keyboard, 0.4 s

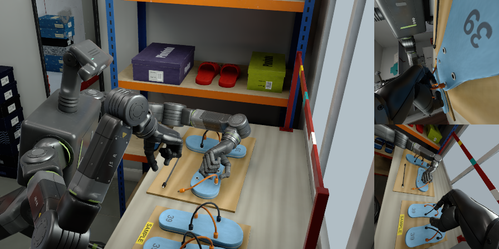R -51 510 780, 0 100 1, 73 -1 69, 11, tips 15 29 124, 15 65 125, 6 44 74, -10 40 66, -21 39 60. L 119 713 998, 9 55 -83, 99 3 13, 10, tips 17 -29 107, 17 -65 108, 6 -44 74, -10 -40 65, -22 -40 58. Base. Camera 766, 1 45 89, 100 -3 0

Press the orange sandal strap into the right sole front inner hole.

R> x1 L> r1 x3 thumb 1 -3 0 index 1 3 0 little 0 1 1
